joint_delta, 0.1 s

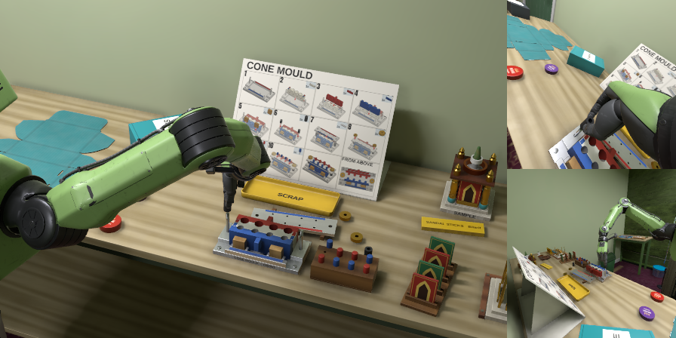R joints -30 134 109 23 111, 492 -267 122, -5 10 -99, 75 66 3, 5, tips 16 32 124, 16 58 125, 7 45 63, -10 43 56. Torso joints 553. Base. Camera -646 -1068 1180, 69 44 -57, 54 -84 1

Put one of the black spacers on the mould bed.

R493508509483471495t502517495i503484494m500500500r500500500
